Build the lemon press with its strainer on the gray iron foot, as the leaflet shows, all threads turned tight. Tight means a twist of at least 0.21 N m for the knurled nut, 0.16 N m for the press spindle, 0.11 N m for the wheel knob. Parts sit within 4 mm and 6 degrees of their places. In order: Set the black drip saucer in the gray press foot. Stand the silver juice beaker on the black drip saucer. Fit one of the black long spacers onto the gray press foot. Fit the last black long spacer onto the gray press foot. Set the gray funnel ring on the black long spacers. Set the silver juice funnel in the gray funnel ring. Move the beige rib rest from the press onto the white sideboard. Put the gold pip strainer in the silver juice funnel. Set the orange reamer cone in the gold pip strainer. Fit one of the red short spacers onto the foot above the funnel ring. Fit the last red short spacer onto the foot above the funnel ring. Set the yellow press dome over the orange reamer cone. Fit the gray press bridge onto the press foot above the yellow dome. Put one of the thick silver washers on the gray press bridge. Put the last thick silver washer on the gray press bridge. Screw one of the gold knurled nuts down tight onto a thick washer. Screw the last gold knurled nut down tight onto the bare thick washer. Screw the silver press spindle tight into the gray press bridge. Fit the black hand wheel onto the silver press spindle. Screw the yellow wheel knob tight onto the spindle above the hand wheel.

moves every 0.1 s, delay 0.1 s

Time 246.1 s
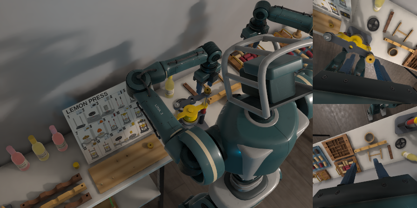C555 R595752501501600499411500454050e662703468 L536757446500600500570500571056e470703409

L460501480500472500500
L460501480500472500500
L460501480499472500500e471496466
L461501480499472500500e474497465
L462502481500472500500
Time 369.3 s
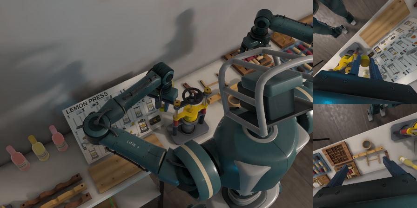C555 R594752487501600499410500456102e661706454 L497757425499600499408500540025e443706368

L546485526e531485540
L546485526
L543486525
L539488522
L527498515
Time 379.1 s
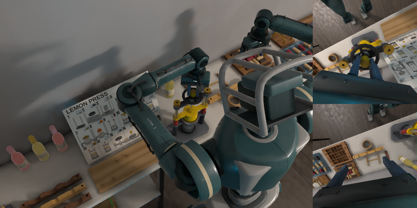C555 R594752487501600499410500456102e661705454 L527760442500600500406500534025e467706397

L500500501500559501500
L500500501500560501500
L500500501500560500500
L500500501500558500500e501502501
L500500500500558501500
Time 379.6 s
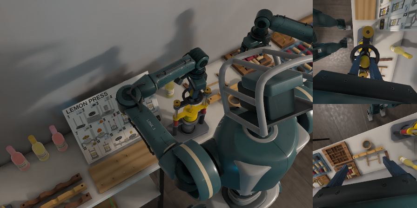C555 R594752487501600499410500456102e661705454 L527760442500600500488500599025e467708398

L500500500500560501500
L500500500499559500500e501503501
L500500500499558500500
L500500500500559501500
L500500500500559501500e501502501
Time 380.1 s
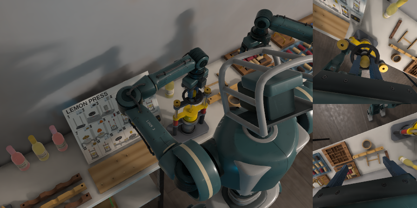C555 R594752487501600499410500456102e661706454 L527760442500600500583500555025e467710398

L500500500499559501500
L500500500499559501500
L499500500500559500500e500500500
L499500500500557500500
L499500500500540501500
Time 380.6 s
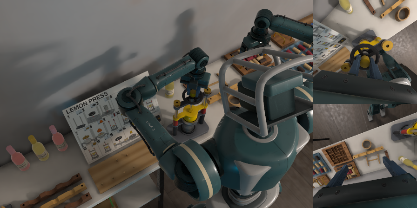C555 R594752487501600499410500456102e661705454 L527760442500600500592500460025e467711398

hold
L499500500500503500500
hold
L499500500500500501510
L499500500500500501509
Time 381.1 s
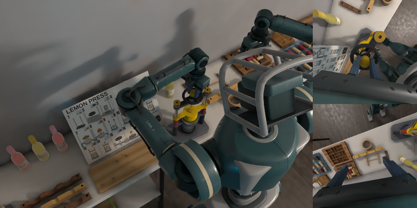C555 R594752487501600499410500456102e661705454 L527760442500600500572500430025e467712398

hold
hold
L501499500500498500500
L501500500500480500500
L500500500500456500500
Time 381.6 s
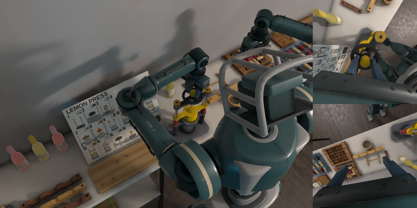C555 R594752487501600499410500456102e661705454 L527760442499600500580500440034e467711398

L500500500500445500500
L500500500500442500500e499496499
L500500500501441500500
L500500500501441500500
L500500500500442500500e499497499
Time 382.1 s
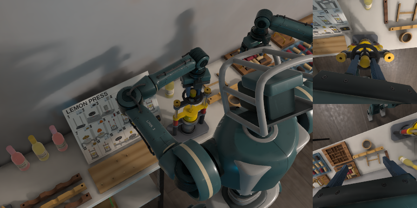C555 R594752487501600499410500456102e661705454 L527760442499600500591501541034e467710398

L500500500500440500500
L500500500501441500500e500493499
L500500500501441500500
L500500500500441500500
L500500500500441500500
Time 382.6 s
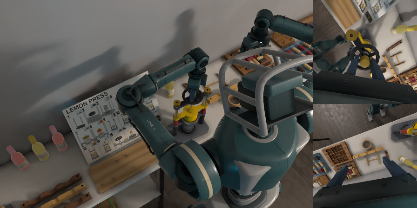C555 R594752487501600499410500456102e661705454 L527760442499600500504500600034e467708398

L500500500500441500500e501495500
L500500500501442500500
L500500500501441500500
L500500500500441499500e500494499
L500500500500441499500
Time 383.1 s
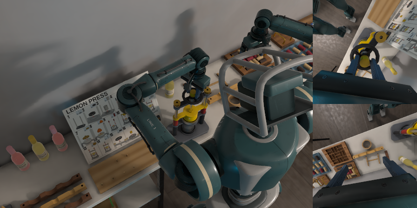C555 R594752487501600499410500456102e661705454 L527760442499600500418499557034e467706398

L500500500500442500500
L500500499500441500500
L501500500500441500500e501492499
L500500500501441500500
L500500500501441500500
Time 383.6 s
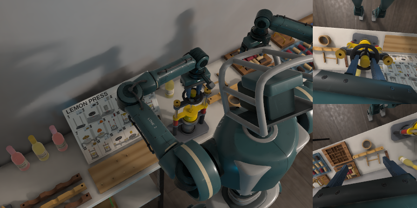C555 R594752487501600499410500456102e661705454 L527760442499600500418499442034e467702397

L500500500500441500500
L500500500500442500500e501493499
L500500500500442500500
L500500500500444500480e501490498
L501500500501461500500
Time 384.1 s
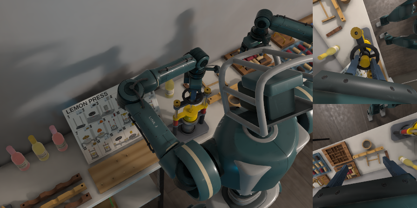C555 R594752487501600499410500456102e661705454 L527760442500600499513499401034e468698397

L500499500501484500500
L500500500500497500500
L500500500500501500500
L500500500500520500500
L500500500500544500500
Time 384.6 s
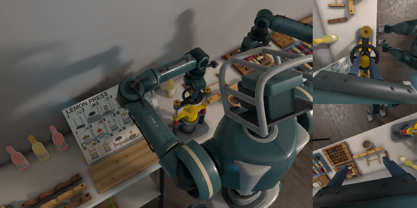C555 R594752487501600499410500456102e661705454 L527760442499600500516500401025e468698397

L500500500500556500500
L500500500499558500500e499507501
L500500500499559500500
L500500500499559500500
L500500500499558500500e500505501
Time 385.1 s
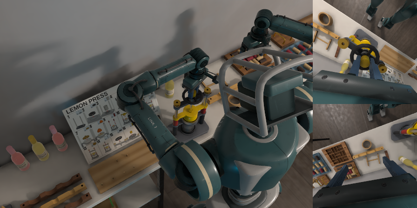C555 R594752487501600499410500456102e661705454 L527760442500600500427500431025e467702397

L500500500499559500500
L500500500500559500500
L500500500500559500500e500505501
L500500500499559501500
L500500500500559501500
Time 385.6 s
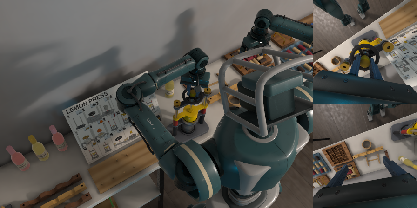C555 R594752487501600499410500456102e661705454 L527760442500600500410500544025e467706397

L500500501500559500500e500505501
L500500501500560500500
L500500500500559500500
L500500500500558500500e501502501
L500500500500559501500
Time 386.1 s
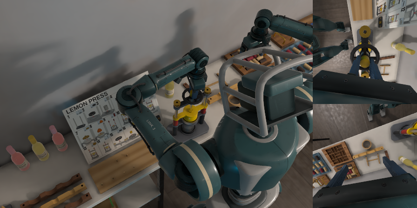C555 R594752487501600499410500456102e661705454 L527760442500600500489500599025e467708398

L500500500500559500500
L500500500500560500500
L500500500500559500500e500501500
L500500500499558501500
L500500500500559501500
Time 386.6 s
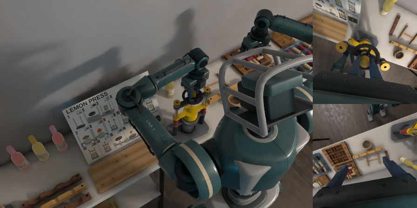C555 R594752487501600499410500456102e661705454 L527760442500600500589500546025e467710398

L500500500500560500500
L500500500499559500500e500500500
L500500500499559501500
L500500500500557500500
L500500500500539500500
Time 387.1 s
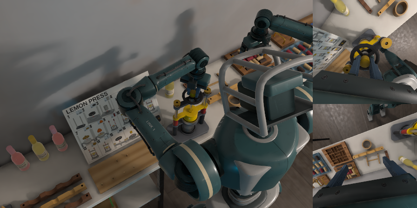C555 R594752487501600499410500456102e661705454 L527760442500600500580500440025e467712398

hold
L500500500500503500500
hold
hold
L500500500500500500510
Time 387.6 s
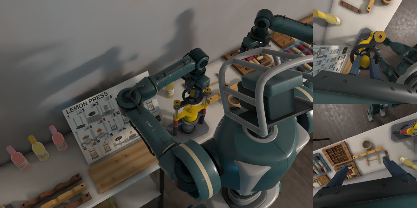C555 R594752487501600499410500456102e661705454 L527760442500600500572500430025e467712398

L500500500500500500509
hold
hold
L500500500500498500500
L500500500500480500500
L500500500500457500500e499495499
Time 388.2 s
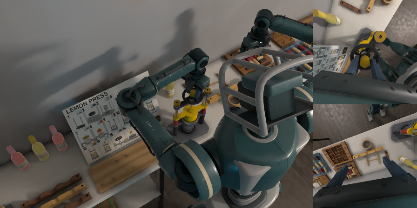C555 R594752487501600499410500456102e661705454 L527760442500600500575500434034e467712398

L500500500500444500500
L500500500500442500500
L500500500500442500500
L500500500501442500500e501494500
L500500500501440500500
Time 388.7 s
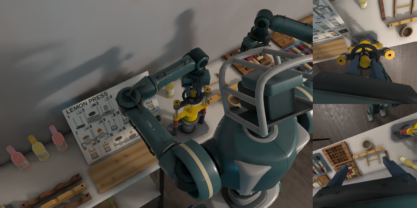C555 R594752487501600499410500456102e661705454 L527760442500600499598500520034e467711398

L500500500500441500500
L500500500500442500500
L500500500500442500500
L500500500500441500500e501494500
L500500500500441500500
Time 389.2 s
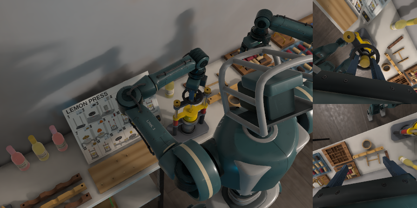C555 R594752487501600499410500456102e661705454 L527760442500600500525500597034e467709398

L500500500500441500500
L500500500501441500500
L500499500501440500500e500493499
L500500500500440500500
L500500500500442500500
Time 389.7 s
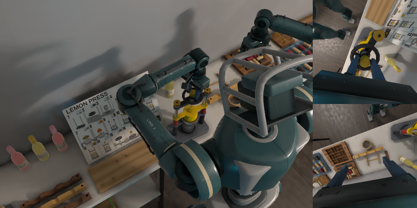C555 R594752487501600499410500456102e661705454 L527760442499600500418499557034e467706398

L500500500500441500500e500495499
L500500500501441500500
L500500500501441500500e501492499
L500500500500441499500
L500500500500441499500
